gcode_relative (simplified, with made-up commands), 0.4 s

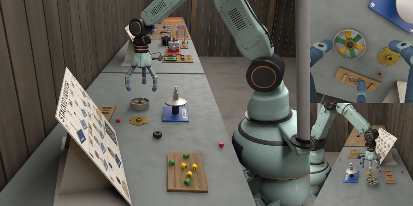R 419 -188 116, -1 0 -100, 4 100 0, 108, tips 0 -63 147, 53 31 147, -53 31 147. Base. Camera 306 1012 512, 5 -93 -37, -100 -5 0

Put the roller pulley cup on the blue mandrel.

G91 G1 X16.7 Y-21.0 Z-40.4 A-0.1 B0.0 C-0.8 S100.1
M100 (thumb) 0.0 7.2 -0.5
M100 (index) 1.6 1.0 0.1
M100 (middle) -2.0 0.9 0.1
